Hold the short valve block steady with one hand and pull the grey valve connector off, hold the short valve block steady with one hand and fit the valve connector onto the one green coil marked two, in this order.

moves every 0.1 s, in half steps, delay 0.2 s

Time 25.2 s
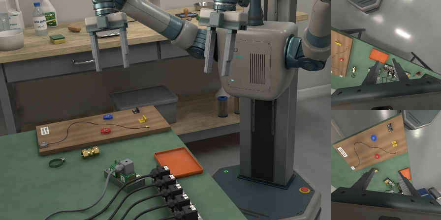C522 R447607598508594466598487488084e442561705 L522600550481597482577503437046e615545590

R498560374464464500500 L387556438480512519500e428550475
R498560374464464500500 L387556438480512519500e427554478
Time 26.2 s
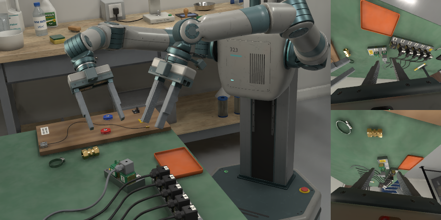C522 R447632549535571439590492542084e439592676 L478623525457583464566502425046e588567582

R516546443478480500500 L448546467486508512500
R514530469485488501500 L471528483491504509500e477534498
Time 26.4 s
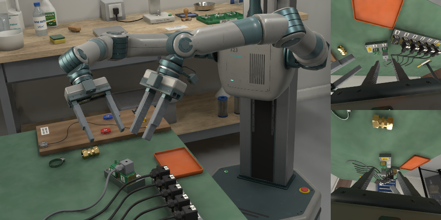C522 R447637541541566437586495551084e443600667 L470629521452579461564501423046e582573581

L488512495494502505500
hold
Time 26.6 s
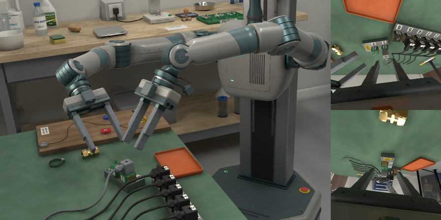C522 R448641536545562435583498556084e446607661 L465633518449576460562500422046e578579581

hold
R503500501
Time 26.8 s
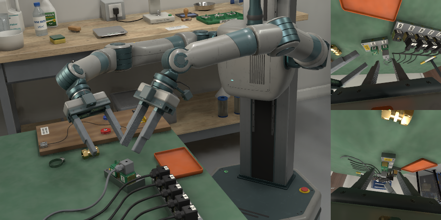C522 R449642535546560435582500557084e447609660 L464634517447574459562500421046e578579581

L504500500
R504500500 L504500500
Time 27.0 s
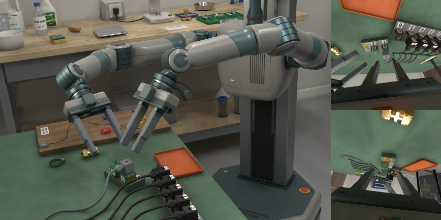C522 R449642535546560434582500557084e447609660 L464634517447574459562500421046e578579581

R509506496 L502504499
R514516488500498500500 L499508498
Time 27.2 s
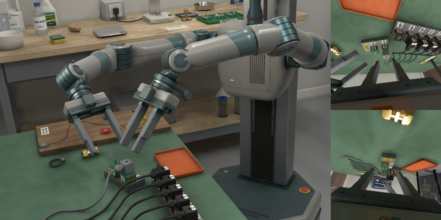C522 R449642535546560434582500557084e447609659 L464634517447574459562500421046e578579581

R524534477 L495518494
R530546470 L493528490
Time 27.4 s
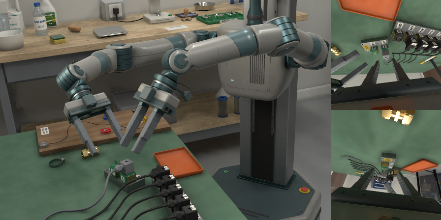C522 R449643534546560434582500557084e447609659 L464635517447574459562500421046e578580581

R532552466500498500500 L489536487
R529550468 L489536487
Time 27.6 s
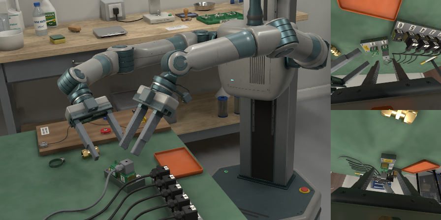C522 R452647531547560435581500558084e450612655 L463637516447574459562500421046e576582581

R528550471 L488534488
R525546474 L488532490
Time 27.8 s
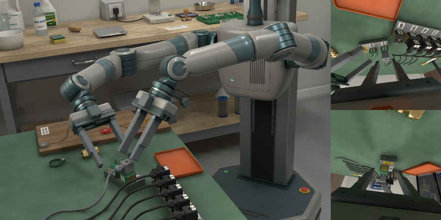C522 R454652528547560435581500559084e453615652 L462640515448574459562500421046e574585581

R523540478 L490524494
R519530484 L494518496
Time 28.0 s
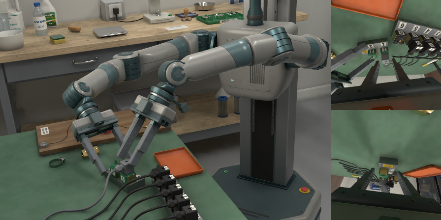C522 R455655526547560435581500559084e455616650 L461643514448574459562500421046e574586581

R513518491
hold
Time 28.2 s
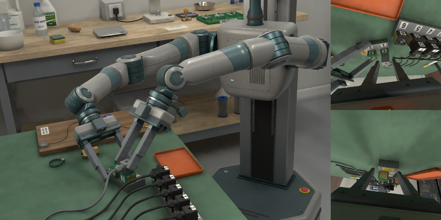C522 R457659524547560435581500559084e459619646 L460645513447574459562500421046e571590581

hold
R504498505500500500460
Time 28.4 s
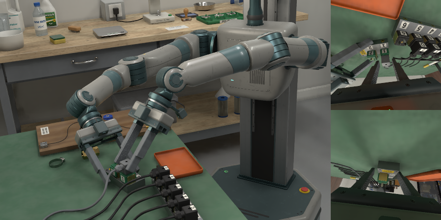C522 R457660523547560435581500559084e460620646 L460646513447574459562500421046e571590581

R504498505500500500460
R504496505500500500460
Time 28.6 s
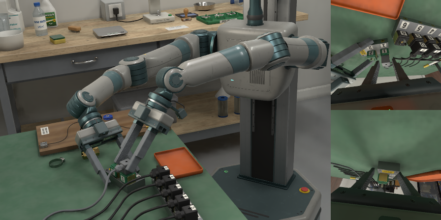C522 R458660523547560435581500559084e461620645 L460646513447574459562500421046e571590581

R503496505500500500490
R503500505500502500490
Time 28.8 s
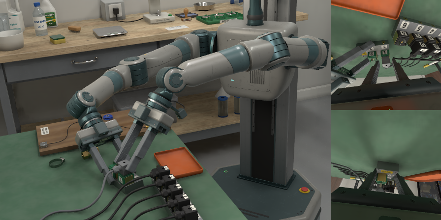C522 R458660523547560435581500559060e461620645 L460646513447574459562500421046e571590581

R504512505500502500490 L504498503
R505522506
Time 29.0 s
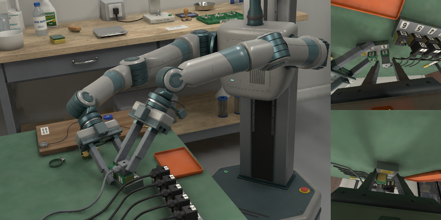C522 R458660523547560435581500559060e462620645 L460646513447574459562500421046e571590581

R504524507
hold
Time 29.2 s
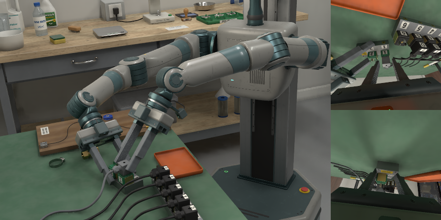C522 R458660523547560435581501558060e461620645 L460646513447574459562500421046e571590581

R504526505
hold
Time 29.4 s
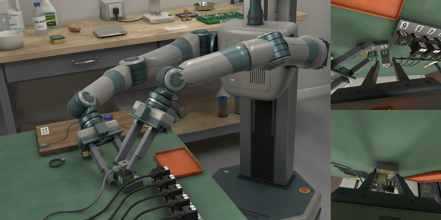C522 R458660523547559435581501558060e461621645 L460646513447574459562500421046e571590581

R504524505503500501500
hold
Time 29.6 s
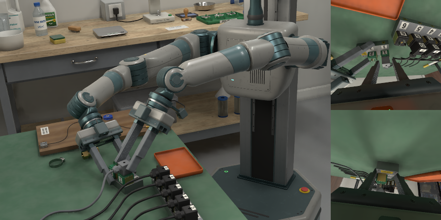C522 R458660523547559434581500558060e461621645 L460646513447574459562500421046e571591581

hold
R503526505 L498500496500502500500
R503530505 L492500493500508500460
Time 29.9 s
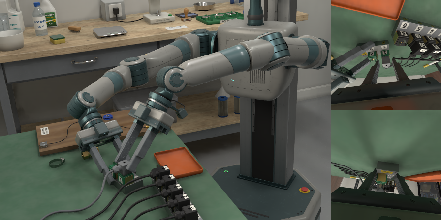C522 R458660523547559434581500558060e461621645 L460646513447574459562500421046e571591581

L491502491500508500460
L493502495500506500472
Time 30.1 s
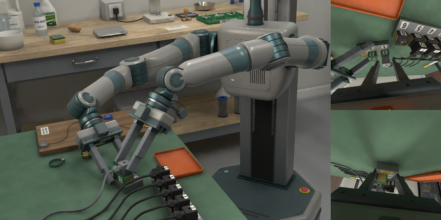C522 R458660523547559434581501558060e461621645 L460646513447574459561500421041e571591581

hold
R505530506
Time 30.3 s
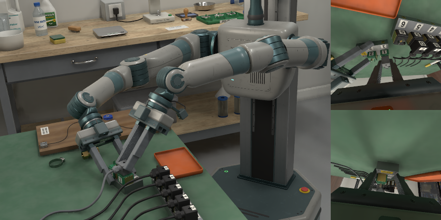C522 R457660523546559434582500558060e461621645 L459646512446575461559500419027e569594581

hold
hold
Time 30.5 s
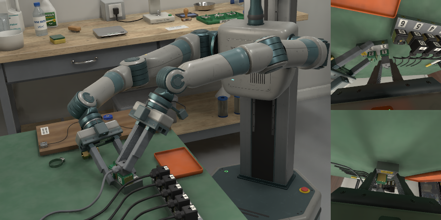C522 R457660523546559434582500557060e461621645 L459646512446575461558500419027e569594581

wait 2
L499494498
L501488502500500500500
L501480502
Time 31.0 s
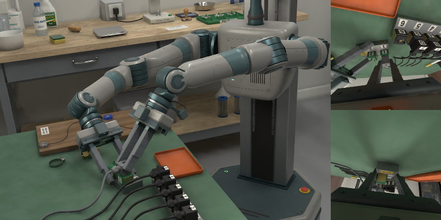C522 R457660523546559433582500557060e461621645 L459646512446575461558500419027e569594581

L501474502
L501466502
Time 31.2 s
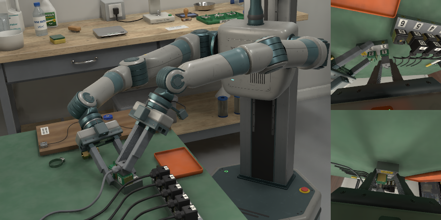C522 R457660523546558433582500557060e460621645 L459646512446575461558500419027e569594581

L501460502
R504532509 L501454502
